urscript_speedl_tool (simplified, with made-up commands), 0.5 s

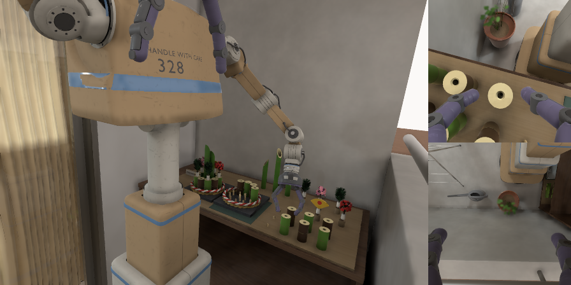R -34 -36 310, 0 100 0, 59 0 81, 126, tips 0 -74 146, 0 74 147. L 309 451 823, -14 88 -45, -96 0 29, 52, tips 0 35 146, 0 -34 147. Base. Camera 560, 1 23 97, 100 -5 0

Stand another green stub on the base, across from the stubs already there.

right: speedl(in_tool([0.000, 0.000, 0.000, 0.00, 0.00, 0.00]), a=5)
right: rq_move(0)
right: set_thumb([0.000, 0.000, 0.000])
right: set_index([0.000, 0.000, 0.000])
left: speedl(in_tool([-0.032, -0.001, 0.058, 0.00, 0.00, 0.00]), a=5)
left: rq_move(188)
left: set_thumb([0.000, -0.020, 0.000])
left: set_index([0.000, 0.019, 0.000])
set_base([0.000, 0.000, 0.000])
